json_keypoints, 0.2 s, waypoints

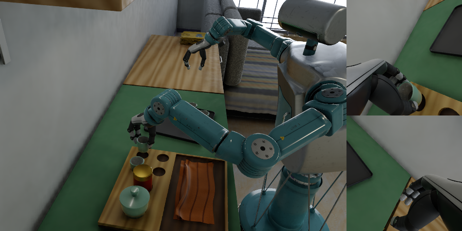R 530 -280 151, 0 0 -100, 100 0 0, 39, tips 15 20 125, 21 74 125, 4 74 125. L 680 245 75, 0 0 -100, -83 56 0, 35, tips 16 -20 125, 21 -70 126, 4 -70 125. Base. Camera 539 1007 659, 5 -85 -52, -99 -10 6
{"right": {"points": [530.2, -279.9, 270.7, 500.8, -280.1, 150.7, 560.0, -280.3, 150.8], "thumb": [15.1, 19.8, 124.5], "index": [21.1, 73.9, 125.2], "middle": [4.1, 74.2, 125.3]}, "left": {"points": [680.7, 244.7, 195.3, 657.3, 260.1, 75.4, 703.2, 229.4, 75.2], "thumb": [15.5, -19.6, 124.5], "index": [21.5, -70.2, 125.8], "middle": [4.2, -69.5, 125.0]}, "base": [0.0, 0.0, 0.000]}

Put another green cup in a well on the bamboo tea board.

{"right": {"points": [530.5, -279.8, 270.9, 501.2, -280.0, 150.8, 560.2, -280.3, 150.9], "thumb": [15.2, 19.6, 124.6], "index": [21.1, 73.1, 125.1], "middle": [4.1, 74.3, 125.2]}, "left": {"points": [681.5, 249.7, 187.5, 664.4, 261.3, 67.6, 698.0, 239.0, 67.4], "thumb": [17.6, -44.8, 118.4], "index": [20.9, -53.6, 121.5], "middle": [4.6, -62.5, 122.9]}, "base": [-0.1, 0.1, 0.000]}
